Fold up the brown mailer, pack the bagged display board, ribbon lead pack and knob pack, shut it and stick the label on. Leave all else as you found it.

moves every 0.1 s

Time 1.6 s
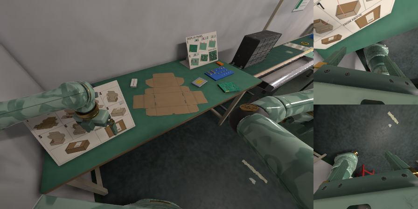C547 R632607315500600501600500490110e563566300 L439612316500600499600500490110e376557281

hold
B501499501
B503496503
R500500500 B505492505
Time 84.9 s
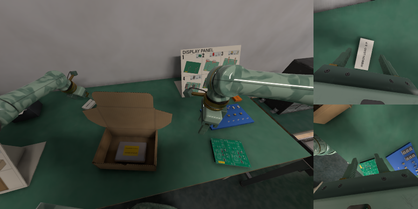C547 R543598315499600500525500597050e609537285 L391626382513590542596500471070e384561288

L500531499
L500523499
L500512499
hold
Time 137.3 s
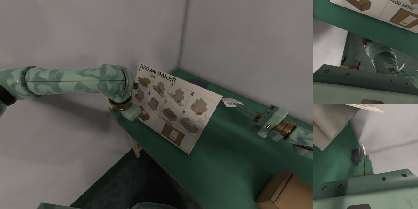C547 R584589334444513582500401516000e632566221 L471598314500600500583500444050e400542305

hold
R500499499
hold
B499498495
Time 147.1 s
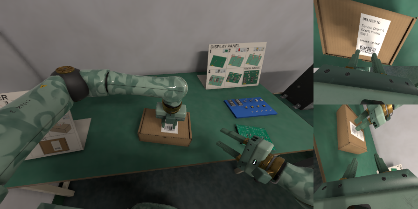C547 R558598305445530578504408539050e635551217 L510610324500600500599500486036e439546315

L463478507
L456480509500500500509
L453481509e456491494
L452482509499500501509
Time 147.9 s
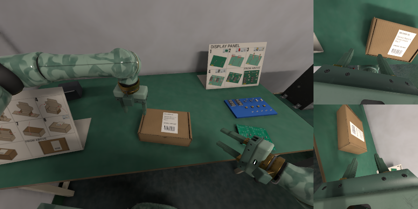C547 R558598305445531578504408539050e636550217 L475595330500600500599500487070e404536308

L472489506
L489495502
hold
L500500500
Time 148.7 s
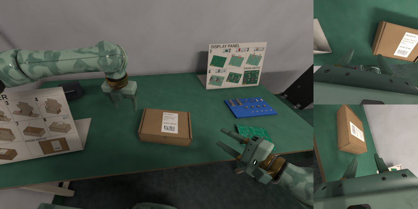C547 R558598305445531578504408539050e636550217 L466591332500600500599500486070e399534305

hold
hold
hold
hold
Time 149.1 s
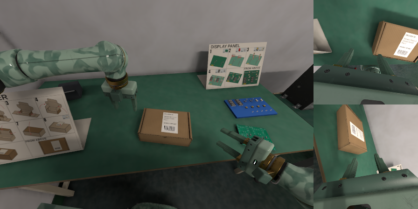C547 R558598305445531578504408539050e636550217 L466591332500600500599500486070e399534305

done
